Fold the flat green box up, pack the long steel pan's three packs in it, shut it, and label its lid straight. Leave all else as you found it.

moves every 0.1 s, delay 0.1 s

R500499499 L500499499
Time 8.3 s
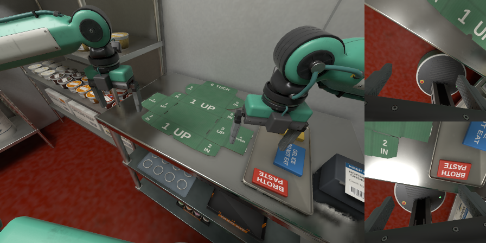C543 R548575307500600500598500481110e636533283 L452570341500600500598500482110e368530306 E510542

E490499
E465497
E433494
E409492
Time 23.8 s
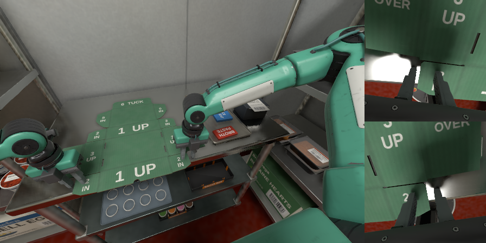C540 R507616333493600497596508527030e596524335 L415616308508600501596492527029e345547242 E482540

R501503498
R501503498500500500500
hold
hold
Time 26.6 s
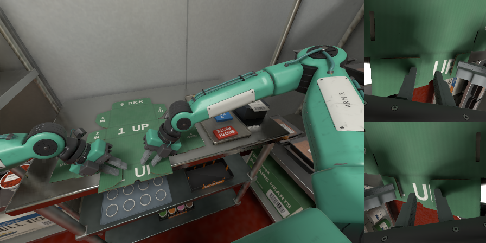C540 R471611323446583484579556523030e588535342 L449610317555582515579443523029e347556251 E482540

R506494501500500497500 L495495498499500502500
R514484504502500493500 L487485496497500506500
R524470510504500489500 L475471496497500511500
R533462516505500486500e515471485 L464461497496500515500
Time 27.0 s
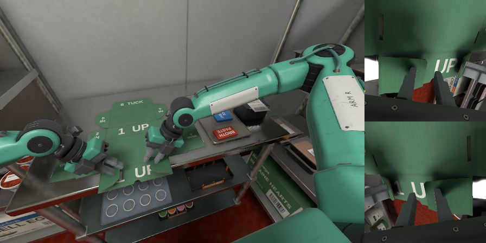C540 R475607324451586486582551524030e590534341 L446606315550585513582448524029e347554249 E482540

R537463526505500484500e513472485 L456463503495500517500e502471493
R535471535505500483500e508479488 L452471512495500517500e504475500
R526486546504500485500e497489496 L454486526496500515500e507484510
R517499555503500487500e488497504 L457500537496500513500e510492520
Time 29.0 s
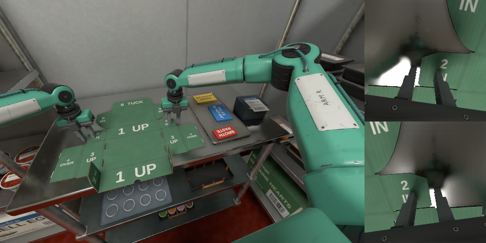C540 R491617384493600498596507528031e574535345 L400616358507600502596493527030e360548272 E482540

R493501497 L510504499
R495501497
R496500498 L505503499499499499500
R496496497500499500500 L504499499499499500500
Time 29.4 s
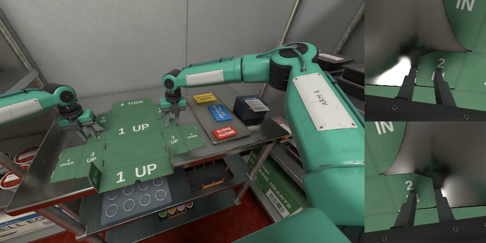C540 R490617383494600498596506528032e573534345 L402616358507600502596493527030e360548272 E482540

R495491497501499499500 L504494499499500501500
R494484496501500499500 L506486500499501502500
R491478495500500499500 L510478501
R486474494499500502500 L517473503501500498500
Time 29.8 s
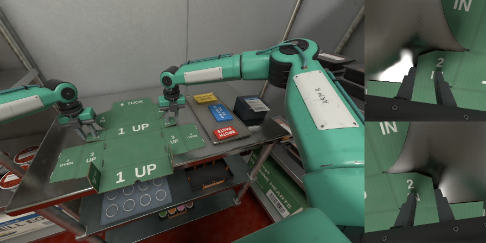C540 R490613383497600499596503528032e572532344 L402612357504600500596497528031e362546272 E482540

R480472492499500506500e492492498 L523472505502500495500e507490508
R473475490498499510500e494496499 L530476507503501491500e507494507
R467481488496499513500e494504502 L535483509503501487500e506502507
R464491487494500515500e496512504 L539493510504501484500
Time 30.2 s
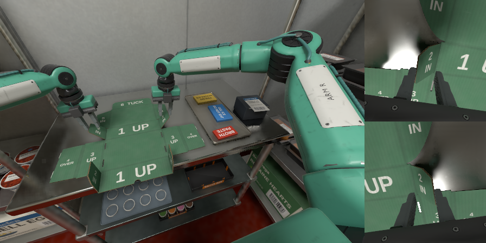C540 R481600381490599498595511528031e570528344 L410600360510599503595489528031e364541275 E482540

R463501487494500517500 L540503510504500481500
R465513488493500520500 L538516509505500479500
R468524489493500520500 L534526508505500479500
R473531490493500518500 L529533507504500482500
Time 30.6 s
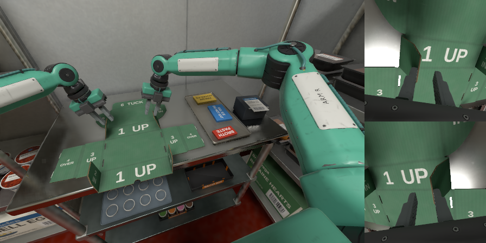C540 R466600377465593490589536526030e569533346 L425599365535593510589463526030e364546277 E482540

R474521492495500516500e502531505 L527521507504500484500
R484517492497500512500e502524503 L519517502504500488500
R492515494498500508500 L511515499503500492500
R497510497499500505500 L504511499
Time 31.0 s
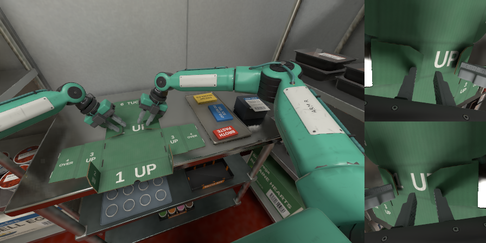C540 R457610373447584484580555523030e571546347 L434609366553583515580445524029e363559275 E482540

R501503500 L501505499
R506495502500500498500 L496497498499500502500e501494502
R513485503501500493500 L488487495498500505500e500485500
R525471505503500489500 L476473491496500510500e499475498
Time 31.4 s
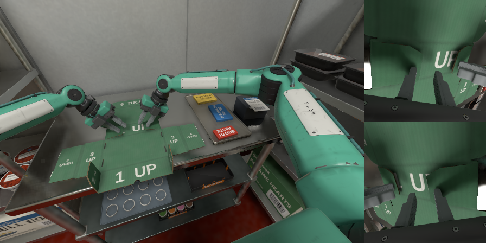C540 R459610374447583484580555523030e572548347 L434609366553583515580445524029e362560275 E482540

R535461505505500486500 L467461485496500514500e497468494
R544463503506500484500 L462462479496500517500e495466489
R549470501505500484500 L458470475495500517500e494471487
R554484498504500485500 L456484469495501515500e489482480
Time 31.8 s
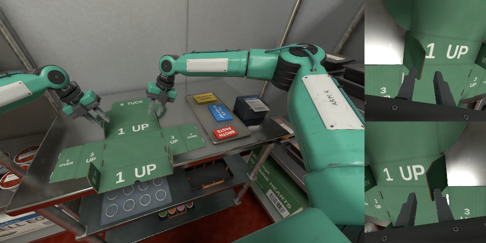C540 R474596376465593490589536526030e576534344 L419595360535593510589464526029e360548271 E482540

R557498495504500487500 L456497465496501512500e484491473
R557508491503500489500 L458509461497500510500e482498470
R556513489502500490500 L461513460497500509500
R555518487502500491500 L462517459497500509500
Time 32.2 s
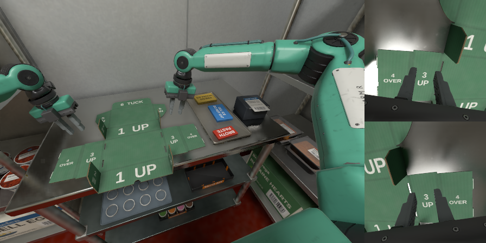C540 R497596373482598495594519527030e589527339 L401595345519598505594481528029e353543259 E482540

R552521487502500492500e533504487 L464521461497500508500
R542530485502500494500e525507490 L475530465498500506500
R529537483501500496500e517512495 L486537470
R516534487e508513500 L495534480499500502500
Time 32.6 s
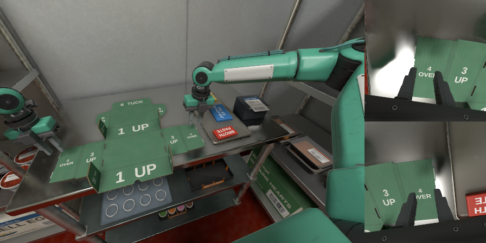C540 R517607367492600498596509528030e603529334 L388606330509600502596491528029e346546245 E482540

R506524492 L499524490
R502516496 L501515496
R501510498 L501510498
R501504499
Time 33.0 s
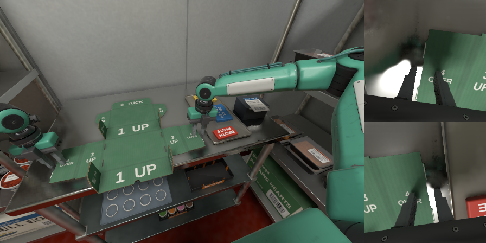C540 R520617364493600497596508528030e606534333 L387616325508600501596492528029e344550240 E482540

hold
hold
R497502498 L504504499
R494502497 L507504500
R492501496 L510503500
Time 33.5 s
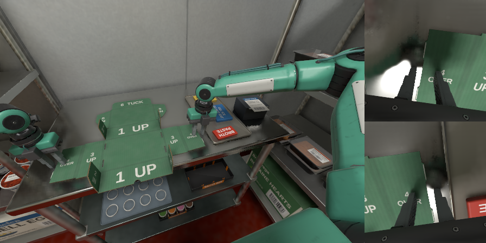C540 R519617364493600498596507528031e606534334 L387616326507600502596493528030e344551241 E482540

R491501496 L510503500
L507503500
R495500497 L505502499
R495496498500500500500 L503499499
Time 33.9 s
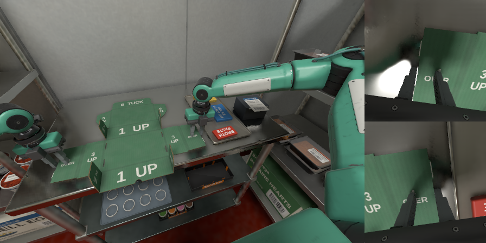C540 R517617364494600498596506528032e604534335 L389616326507600502596493528029e344551242 E482540

R495491497 L503494499499500501500
R493485497501499499500 L504487500499500502500e504489508
R492480496501499499500 L508480501499501502500e505487510
R488476495 L514475503500501501500
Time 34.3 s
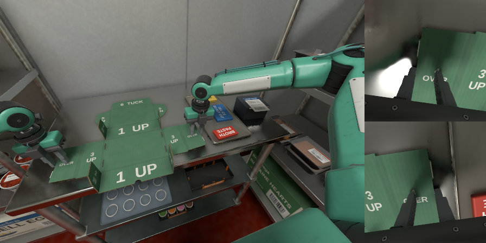C540 R517614363497600499596504528032e603532334 L390614326505600500596495529031e345548243 E482540

R482474493500500501500e486486502 L520474505
R475476491e481486504 L526476507
R469480489e477488506 L532480509
R466488488e474494508 L537488510
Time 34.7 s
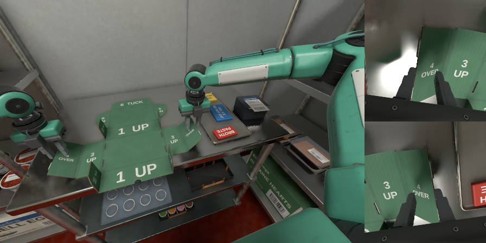C540 R511603362499600500596501528033e598526335 L395603328502600500596499529032e347543248 E482540

R465496488e471496509 L538496510
R466504488e471499509 L536505510
R471507489499500501540e474501508 L530508508500501498540
R491499495499500499500e490499502 L510500502499500500500
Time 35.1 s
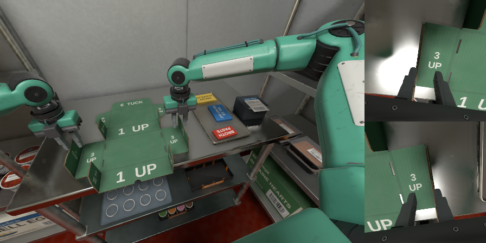C540 R497599358498600500596502528030e586522338 L409598332502600501596498528029e352540257 E482540

R513489502500500498500e508496496 L487490495499500502500
R531490508e526499492 L469491490
R541496510 L462497487500500500500
R537510509500500500500 L466510488
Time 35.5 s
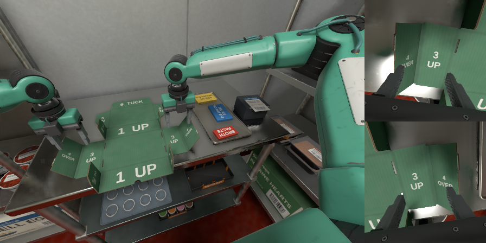C540 R501596358500600500596500528071e588520336 L406596331500600499596500528070e352538255 E482540

R525520507 L476520492
R511526504 L489526497
R500524500 L500524499
R488512495e485502507 L513511502
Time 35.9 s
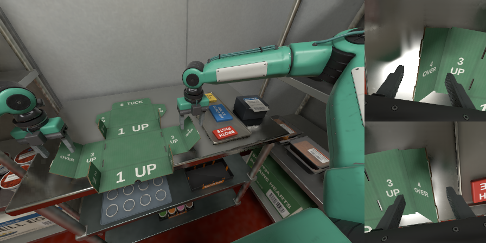C540 R512604362500600500596500528071e597526335 L395603328501600499596500528070e347544248 E482540

R479498492500500500460e478493506 L522498505500500500460
R480492492500500500460e480493505 L522492505500500500460
R486493495500500500460 L515492503500500500460
R493497497500500500479 L508496501
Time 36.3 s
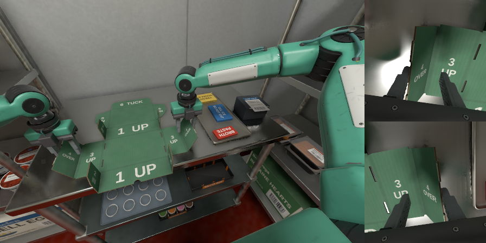C540 R505605360501600500596499528042e591524337 L402605329501600499596500528039e350544253 E482540

hold
hold
R500499499500500501480 L501499499500500500470
hold
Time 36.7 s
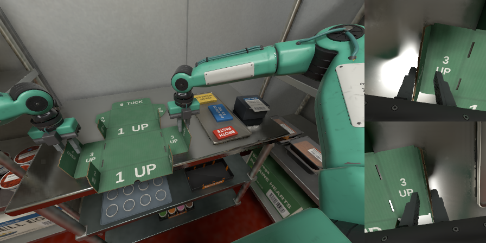C540 R503605359501600500596499528021e589524337 L403604330501600499596500528025e350543254 E482540

hold
hold
R500498499 L502498500
R498492498 L503492500
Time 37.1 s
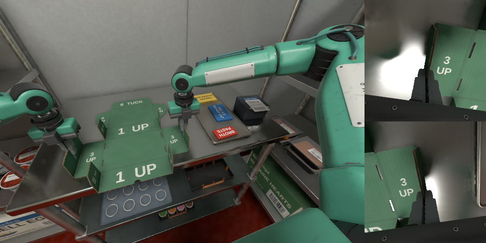C540 R503604359501600500596499528002e590524338 L403604330500600499596500529002e350543254 E482540

R496484498500500500500 L505484501e503491503
R492477496501500499500 L510477502500501501500
R487474494501500498500 L514473503500501502500
R482475493501500498500 L519474505500501503500
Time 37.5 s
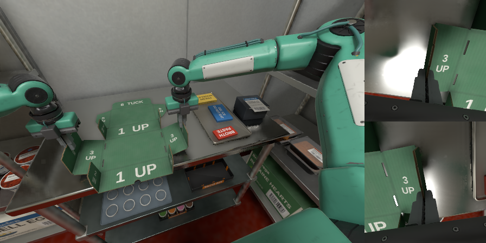C540 R502598358504600501596496528002e588521337 L405597330497600498596504529002e352539255 E482540

R478477493501500498500 L523477506500501503500
R475482492501499497500e469486500 L526482507499501504500
R473486491501499497500 L527486508500501503500
R475491491501500498500 L525491507500501502500e517490519
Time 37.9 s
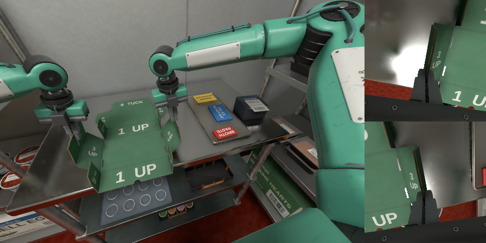C540 R493588356512599503595488528003e577514337 L413587333489599495595512528002e358533264 E482540

R479495493501500499500 L520495506500501501500e514492515
R488500495 L513499503
L506501501
hold
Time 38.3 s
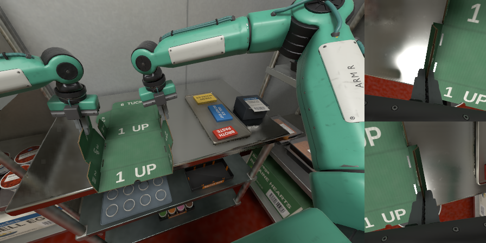C540 R486585354516599504595484527002e567511337 L420585335486599495595515528002e364528270 E482540

hold
R499503499500499502518 L501502500501501499518
hold
R500502499500500502500
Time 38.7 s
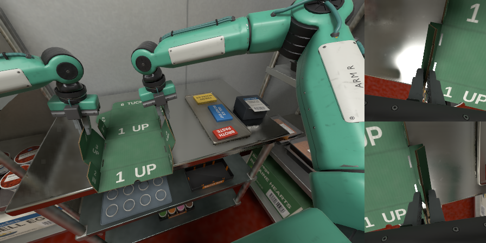C540 R486586354515599504595485528021e567511336 L420585335486599495595515528018e364528270 E482540

hold
R501497498500500501524 L501497498501500499524
R504491500499500503500 L497492498501500497500
R506486500499499505489 L495486499501501495460
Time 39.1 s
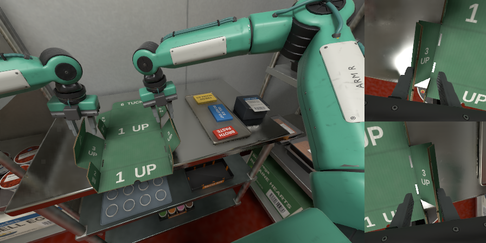C540 R486586354513599503595487528045e568511336 L420585335488599496595513527044e364529269 E482540

R503485492500492508500 L499485503500508492500
R497488482501483509500 L505487508498516491500
R491495475503476509500e511503499 L511493513496524492500
R486501470504472508500e505503501 L516498517495528493500
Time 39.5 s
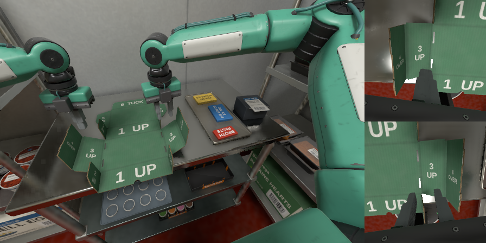C540 R486580350501600505590497544030e576512336 L420579337499600495599502512000e362530268 E482540

R484504468505470507500e501505503 L518503516495529493500
R483505467507470507540e499505503 L518504515495529493500
R483507466509471507540e497506503 L517506511495528493500
R484508467510471507540e495505503 L517508508495528492500
